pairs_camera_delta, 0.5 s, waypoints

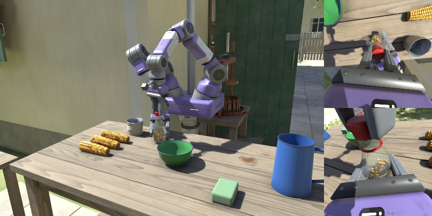R -12 119 1100, -4 58 -81, -100 1 6, 63. L -17 19 1088, 3 97 26, -69 -16 70, 35. Camera 1252, -4 -96 -27

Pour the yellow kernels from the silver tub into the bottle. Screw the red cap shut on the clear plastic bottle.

R: position x=-1 y=+0 z=+0 rotation rx=+0.0 ry=+0.6 rz=-0.2 grip=-4 | L: position x=+2 y=+5 z=-2 rotation rx=+0.5 ry=-0.1 rz=-0.1 grip=-8
